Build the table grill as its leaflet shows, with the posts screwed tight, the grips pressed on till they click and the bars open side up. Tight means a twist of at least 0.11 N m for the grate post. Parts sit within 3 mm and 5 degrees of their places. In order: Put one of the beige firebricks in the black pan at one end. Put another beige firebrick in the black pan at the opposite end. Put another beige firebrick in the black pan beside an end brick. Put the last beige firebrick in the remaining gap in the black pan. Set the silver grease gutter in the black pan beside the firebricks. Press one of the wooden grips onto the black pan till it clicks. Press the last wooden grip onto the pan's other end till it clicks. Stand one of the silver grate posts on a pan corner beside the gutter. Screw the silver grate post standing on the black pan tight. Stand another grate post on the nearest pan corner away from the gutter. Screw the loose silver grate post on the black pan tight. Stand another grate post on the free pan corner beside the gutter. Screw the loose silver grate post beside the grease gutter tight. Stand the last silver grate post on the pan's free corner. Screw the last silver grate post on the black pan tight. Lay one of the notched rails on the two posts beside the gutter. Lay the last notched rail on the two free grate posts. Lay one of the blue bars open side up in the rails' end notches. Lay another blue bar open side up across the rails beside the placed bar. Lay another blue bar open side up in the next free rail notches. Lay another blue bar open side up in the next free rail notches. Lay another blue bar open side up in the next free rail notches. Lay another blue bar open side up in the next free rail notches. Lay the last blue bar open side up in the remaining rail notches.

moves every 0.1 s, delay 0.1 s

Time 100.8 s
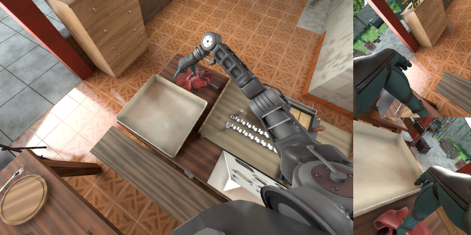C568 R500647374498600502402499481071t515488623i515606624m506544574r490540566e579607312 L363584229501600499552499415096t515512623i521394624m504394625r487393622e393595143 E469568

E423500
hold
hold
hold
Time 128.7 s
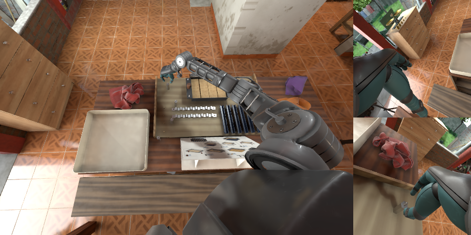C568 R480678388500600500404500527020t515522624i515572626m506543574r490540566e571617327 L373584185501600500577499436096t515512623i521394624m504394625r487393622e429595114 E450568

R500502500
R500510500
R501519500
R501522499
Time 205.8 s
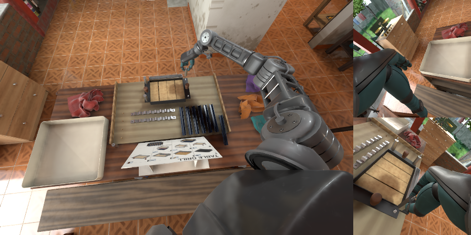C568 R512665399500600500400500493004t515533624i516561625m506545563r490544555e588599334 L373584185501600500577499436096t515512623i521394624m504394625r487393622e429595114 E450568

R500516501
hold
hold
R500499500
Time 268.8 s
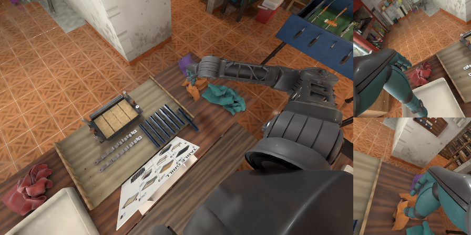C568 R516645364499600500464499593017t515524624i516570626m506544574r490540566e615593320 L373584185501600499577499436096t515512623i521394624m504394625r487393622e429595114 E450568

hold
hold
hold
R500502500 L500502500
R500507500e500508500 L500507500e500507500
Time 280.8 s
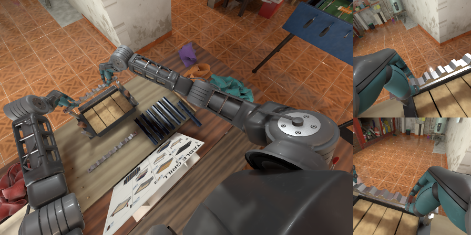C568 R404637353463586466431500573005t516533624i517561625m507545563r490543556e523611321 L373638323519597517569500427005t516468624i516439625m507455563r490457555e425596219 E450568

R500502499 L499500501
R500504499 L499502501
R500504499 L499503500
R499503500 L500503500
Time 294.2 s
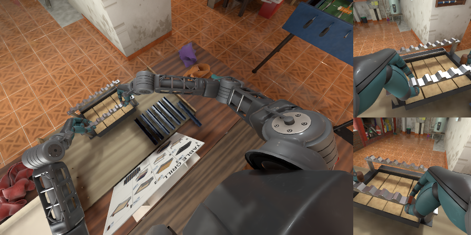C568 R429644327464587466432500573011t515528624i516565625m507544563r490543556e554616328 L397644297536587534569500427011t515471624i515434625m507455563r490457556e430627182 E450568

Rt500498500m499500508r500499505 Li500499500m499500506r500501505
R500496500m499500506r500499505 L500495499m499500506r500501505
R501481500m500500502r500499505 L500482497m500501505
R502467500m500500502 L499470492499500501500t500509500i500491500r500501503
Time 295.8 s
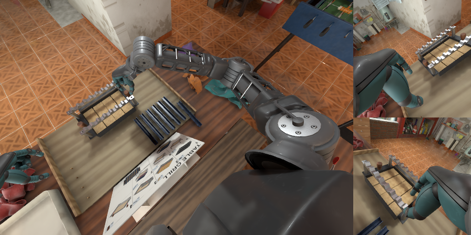C568 R441621331491597480405498532018t515523624i516570625m506543574r490540566e556600338 L390608249510599508554502416040t515491624i515416625m507457574r490460566e417611152 E450568

R509510502505492497500 L495484468495504506500
R508513503502497498500 L497490479
R505509502 L499495490499500501500
L499499497499500500500
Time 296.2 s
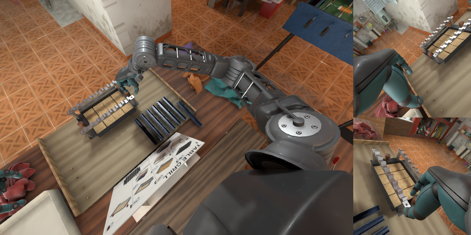C568 R444625332498599486402500518018t515523624i516570625m506543574r490540566e557599339 L388601235500600501548500412040t515491624i515416625m507457574r490460566e416605142 E450568

hold
hold
R500499499 L500499501
R500495500e501492501 L500494501e500494501
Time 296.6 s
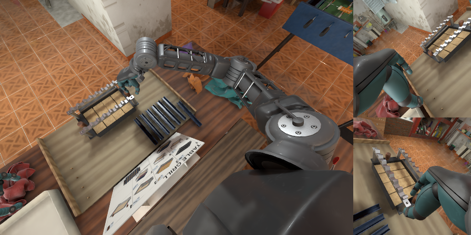C568 R445626332498599486402500518018t515523624i516570625m506543574r490540566e558599339 L388601234500600500548500412040t515491624i515416625m507457574r490460566e416604142 E450568

R500487500e501484501 L500487500e501487500
R500480501e501479500 L500480500e500480500
R500475500e500478500 L500476500e499477501
R500472500e499477501 L500473500e498476502
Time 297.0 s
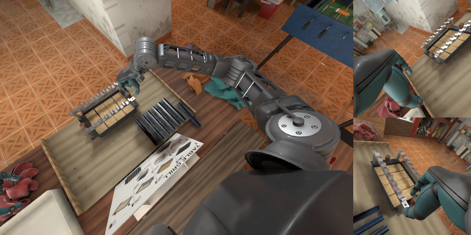C568 R445626332498599486402500518018t515523624i516570625m506543574r490540566e558599339 L388600234500600500548500412040t515491624i515416625m507457574r490460566e416605142 E450568

R499476500e499478500 L500476500e499478501
R500479500e500479500 L500479500e500479500
R500481500e501480500 L500480500e500480499
R500480500e501480500 L500480500e500480500
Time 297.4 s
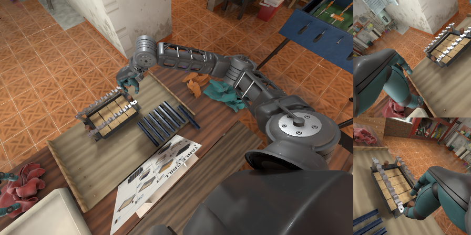C568 R445624332498599486402500518018t515523624i516570625m506543574r490540566e558599339 L388599234500600500548500412040t515491624i515416625m507457574r490460566e415604142 E450568

R500480500e501480500 L500480500e500480500
R500483500e501481499 L500484500e502481498
R500491500e502486499 L500491500e503486497
hold
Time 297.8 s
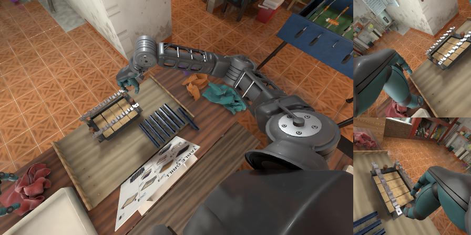C568 R445625332498599486402500518018t515523624i516570625m506543574r490540566e558599339 L388600234500600500548500412040t515491624i515416625m507457574r490460566e416604142 E450568

hold
hold
hold
hold
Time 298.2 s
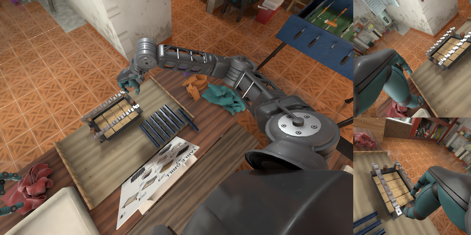C568 R445626332498599486402500518018t515523624i516570625m506543574r490540566e558599339 L388601234500600500548500412040t515491624i515416625m507457574r490460566e416605141 E450568

B500504502
B502516506
B504531512
B506544517
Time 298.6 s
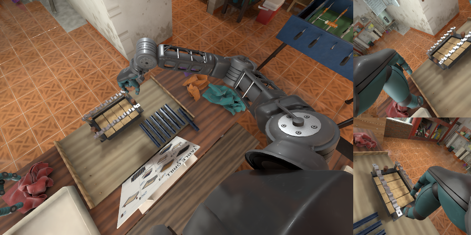C568 R445626332498599486402500518018t515523624i516570625m506543574r490540566e556599337 L388601234500600500548500412040t515491624i515416625m507457574r490460566e415605139 E450568

B508550519
B508549518
B507541515
B506527510
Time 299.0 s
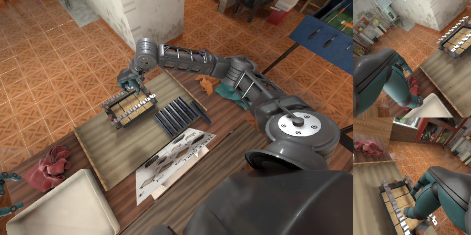C568 R445626332497599486402500518018t515523624i516570625m506543574r490540566e558599339 L388601234500600500548500412040t515491624i515416625m507457574r490460566e416605141 E450568

B503511504
hold
hold
hold
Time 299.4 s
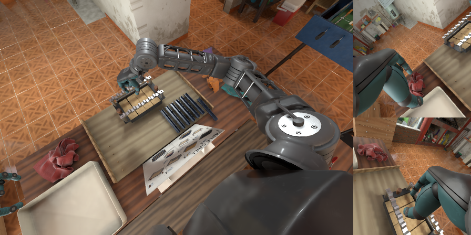C568 R445626332498599486402500518018t515523624i516570625m506543574r490540566e558599339 L388601234500600500548500412040t515491624i515416625m507457574r490460566e416605142 E450568

hold
hold
Ri499500500
Rt500496501i500505502m500500505
Rt499486502i502513502m499505523
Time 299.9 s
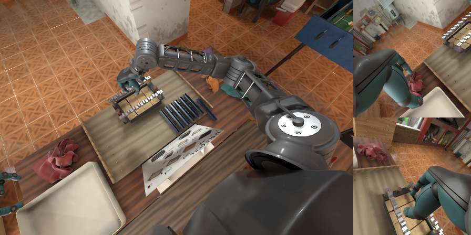C568 R445626332498599486402500518018t515523624i515570625m506543574r490540566e558599339 L388601234500600500548500412040t515491624i515416625m507457574r490460566e416605141 E450568

Rt500474501i506527501m498528544
Rt500472498i504526498m498552543
Rt500479497i506519497m501551525
Rm502536506
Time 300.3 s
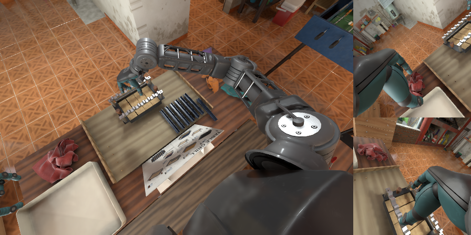C568 R445626332498599486402500518069t515499626i520598627m504570619r490540566e558599339 L388601234500600500548500412040t515491624i515416625m507457574r490460566e416605141 E450568

Ri503506498m502517500
hold
R501500500t500505501i500495500m500493500
R506502498501496500500t500511501i500489500m500488500
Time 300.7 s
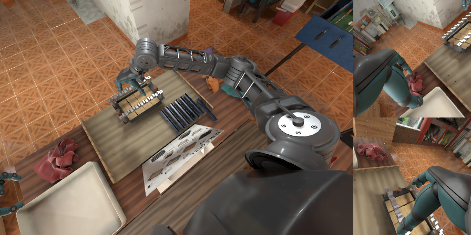C568 R445626332498599486402500518096t515488623i523603625m506606625r490540566e558599339 L388601234500600500548500412040t515491624i515416625m507457574r490460566e416605141 E450568

R512507497503492500500t500515501m500489500
R520522495504488499500t500513500i501495498m500488500
R525536493505485499500t500512500i501492499m500488500
R528543492506483499500t500513500i500488500m500488500
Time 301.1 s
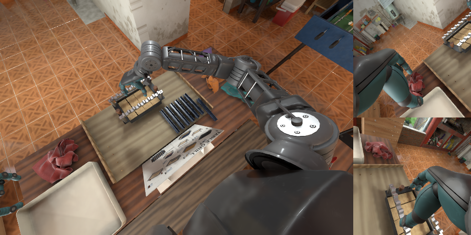C568 R450631331499599490400500507073t515503624i523591625m506592626r490540566e563599339 L388601234500600500548500412040t515491624i515416625m507457574r490460566e416605141 E450568

R528544492506483499500t500512500i500487500m500488500
R527544493506483499500t500511500i500488500m500488500
R527544493506483499500t500509500i500488500m500488500
R528544492506483499500t500508500i500495500m500494500
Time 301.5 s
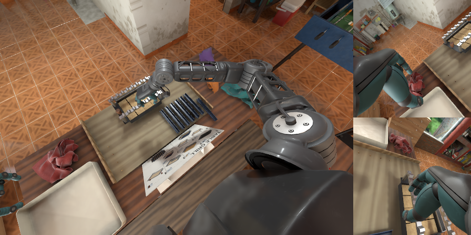C568 R462650328502600499402502482043t515518624i524576625m506576626r490540566e575601337 L388601234500600500548500412040t515491624i515416625m507457574r490460566e416605141 E450568

R528544492506483499500t500503500i500495500m500496500
R528544492506483499500t501500500i500499500m500499500
R528544493506483499500t501505499i499496500m500496499r500500499
R527543494506483499500t500501500i500499500m500499500r500499500
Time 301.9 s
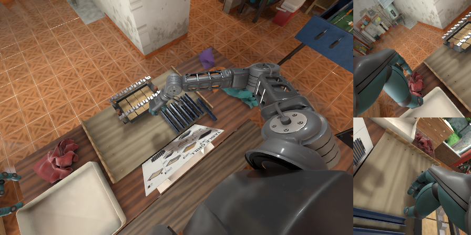C568 R476671325501599510411506454029t515524624i524569625m506568626r490540566e584602334 L388601234500600500548500412040t515491624i515416625m507457574r490460566e416605141 E450568

R524540494505484499500t500506499i500497499m500497499r500500499
R517532495503489499500t500499500i500501500m500501500r500500501
R510523497502495500500t500499500i500501500
R505512499501498500500
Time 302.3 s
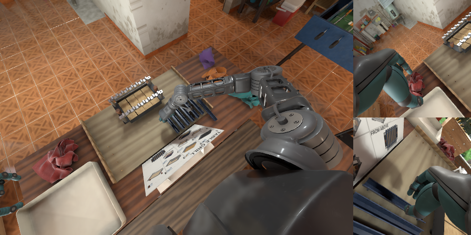C568 R485687323500599517422510438024t515527624i523567625m506567625r490540566e586604332 L388601234500600500548500412040t515491624i515416625m507457574r490460566e416605142 E450568

hold
R500500500
hold
R499501499
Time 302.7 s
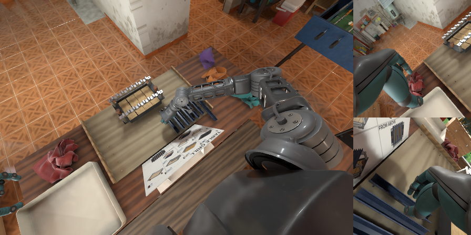C568 R486689323499598517422510438026t515526624i524568625m506567625r490540566e586605332 L388601234500600500548500412040t515491624i515416625m507457574r490460566e416605141 E450568

R498506499
R498512499
R499514499
R500512499
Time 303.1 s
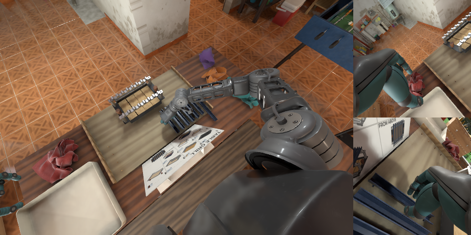C568 R485693322499598517422510438026t515526624i524568625m506567625r490540566e584607331 L388601234500600500548500412040t515491624i515416625m507457574r490460566e416605141 E450568

R500507499
Re498498502
hold
Rt500504500i500496500m500495500
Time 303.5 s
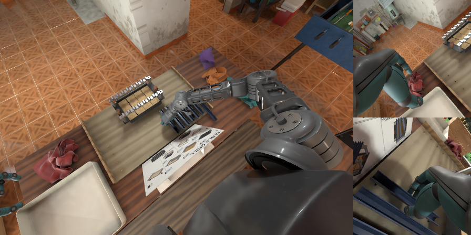C568 R485695322499598517422510438026t515526624i524568625m506567625r490540566e584607331 L388601234500600500548500412040t515491624i515416625m507457574r490460566e416605142 E450568

hold
Rt500504500i500496500m500495500
Rt500499500i501500500m500499500
Rt500507498i500497499m500496498r500500499
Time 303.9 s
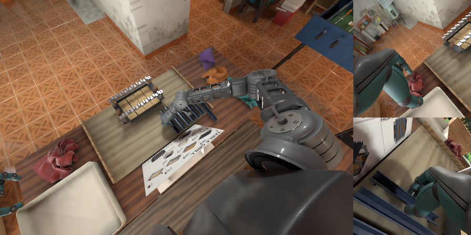C568 R485695322499598517422510438021t515528624i524565625m506564626r490540566e584607331 L388601234500600500548500412040t515491624i515416625m507457574r490460566e416605141 E450568

Rt501516496i499493498m500493497r500500497
R500498501t502521493i498490497m500490496
R500486500r500500497
R499471500t502520494i498490497m499489496r500500497
R499462501r500500497
